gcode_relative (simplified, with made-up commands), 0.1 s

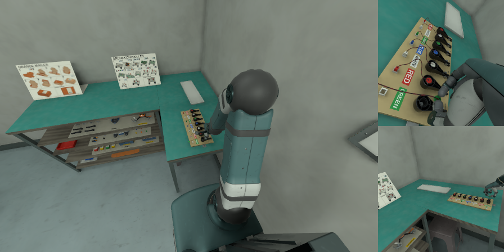R 480 -78 61, -3 7 -100, 95 -30 -5, 4, tips 17 31 106, 19 55 108, 7 45 64. Base. Head -14 49. Camera 16 154 746, 64 -16 -75, -25 -97 0

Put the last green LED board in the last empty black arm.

G91 G1 X0.7 Y2.9 Z-6.0 A0.1 B0.0 C0.5 S0.7
